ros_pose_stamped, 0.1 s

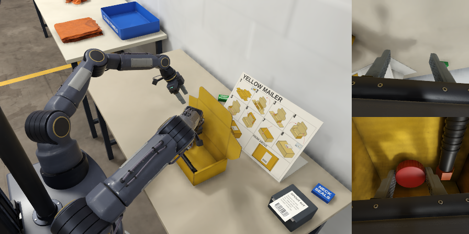R 581 151 20, 6 26 -96, -100 1 -6, 51. L 692 361 103, 39 -32 -86, 63 77 0, 70. Base. Camera 101 -588 972, 37 64 -67, 87 -50 0
right_pose: {position: {x: 0.5813, y: 0.1508, z: 0.0205}, orientation: {x: -0.701, y: 0.701, z: 0.068, w: 0.115}}
right_gripper: {position: 0.0509}
left_pose: {position: {x: 0.6922, y: 0.3614, z: 0.1032}, orientation: {x: 0.324, y: 0.909, z: -0.087, w: 0.246}}
left_gripper: {position: 0.0695}
base: {forward: 0.0000, left: 0.0000, turn_left: 0.000}

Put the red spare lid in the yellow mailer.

right_pose: {position: {x: 0.5808, y: 0.1507, z: 0.0204}, orientation: {x: -0.701, y: 0.700, z: 0.067, w: 0.115}}
right_gripper: {position: 0.0619}
left_pose: {position: {x: 0.6921, y: 0.3615, z: 0.1032}, orientation: {x: 0.324, y: 0.909, z: -0.087, w: 0.246}}
base: {forward: 0.0000, left: -0.0002, turn_left: 0.000}
